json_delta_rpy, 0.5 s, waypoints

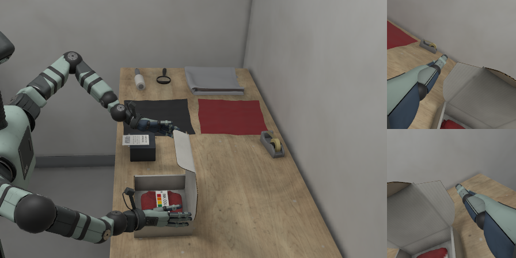R 587 -158 1073, 38 89 -26, 90 -42 -12, 23, tips 46 87 63, 22 120 82, 4 126 90, -14 122 81. L 587 172 1109, 47 -86 -22, -84 -51 19, 25, tips 47 -87 62, 23 -120 81, 3 -129 86, -15 -119 85. Base. Camera 511 -1182 2041, 12 83 -55, 99 -10 6

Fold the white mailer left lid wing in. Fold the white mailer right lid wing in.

{"right": {"position": {"x": 11.7, "y": -1.2, "z": 27.3}, "rotation": {"roll": 9.2, "pitch": 5.0, "yaw": -6.5}, "grip": 0.29, "thumb": {"thumb_x": 0.3, "thumb_y": -0.5, "thumb_z": -0.1}, "middle": {"middle_x": 0.1, "middle_y": 2.3, "middle_z": -3.3}, "ring": {"ring_x": -0.2, "ring_y": -0.5, "ring_z": 0.7}}, "left": {"position": {"x": 7.6, "y": 7.5, "z": -10.4}, "rotation": {"roll": -6.2, "pitch": 1.6, "yaw": 1.6}, "thumb": {"thumb_x": 0.0, "thumb_y": -0.1, "thumb_z": 0.1}, "index": {"index_x": 0.1, "index_y": 0.0, "index_z": 0.1}, "middle": {"middle_x": 0.0, "middle_y": 0.0, "middle_z": 0.1}, "ring": {"ring_x": -0.4, "ring_y": -2.9, "ring_z": -4.0}}, "base": {"forward": 0.1, "left": 0.0, "turn_left": 0.0}}
